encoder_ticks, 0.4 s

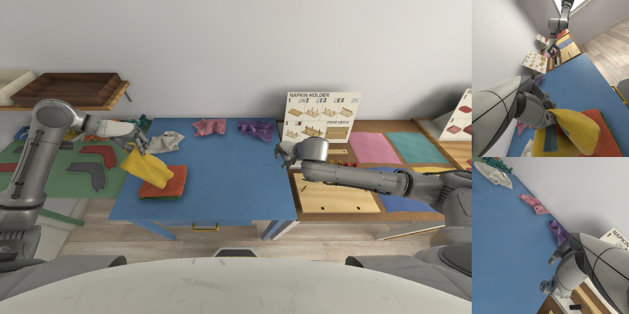R joints 35 61 -69 124 20 -58 64, 544 -204 921, 0 -1 -100, 94 35 -1, 24, tips 14 23 134, 16 78 135, 7 47 80, -11 43 71. L joints 11 52 8 120 92 -91 -37, 499 365 1055, 3 -8 -100, -32 94 -9, 0, tips 17 -41 135, 27 -55 136, 6 -55 137, -11 -52 131. Torso joints 840. Base. Head 0 54. Camera 128 1 1529, 58 0 -81, 0 -100 0
2450,2740,1268,3462,2278,1391,2775,24,14,23,134,16,78,135,7,47,80,-11,43,71,2169,2640,2144,3413,3090,1013,1629,0,17,-41,135,27,-55,136,6,-55,137,-11,-52,131,840,0,0,2048,2049,2663

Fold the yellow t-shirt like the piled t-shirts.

2450,2739,1268,3462,2278,1391,2775,24,14,23,134,16,78,135,7,47,80,-11,43,71,2177,2677,2159,3329,3146,963,1513,0,20,-62,128,22,-43,131,6,-48,133,-11,-52,131,840,0,0,2048,2048,2663
